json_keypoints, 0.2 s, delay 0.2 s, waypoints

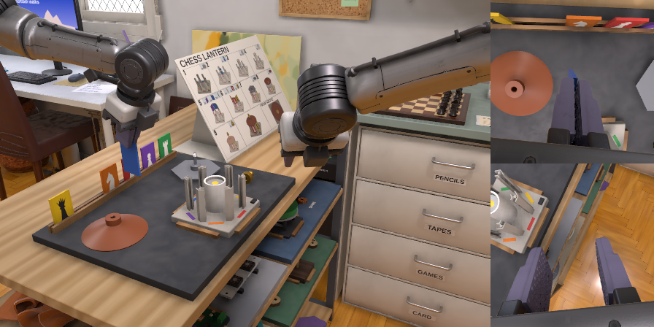R 302 -69 208, 50 46 -74, 68 -73 0, 44. L 212 286 183, -1 42 -91, 100 3 0, 3. Base. Camera -287 -407 513, 71 56 -43, 61 -79 -2
{"right": {"points": [242.5, -124.2, 296.2, 280.4, -45.6, 207.8, 323.7, -92.3, 207.8]}, "left": {"points": [213.3, 234.7, 291.6, 222.9, 285.8, 182.9, 200.4, 285.3, 182.9]}, "base": [0.0, 0.0, 0.000]}

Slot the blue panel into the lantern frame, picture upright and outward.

{"right": {"points": [242.8, -123.9, 295.9, 280.7, -45.2, 207.6, 324.0, -92.0, 207.5]}, "left": {"points": [254.3, 213.3, 297.7, 239.7, 262.8, 188.9, 221.9, 253.6, 189.0]}, "base": [0.0, -0.2, 0.000]}
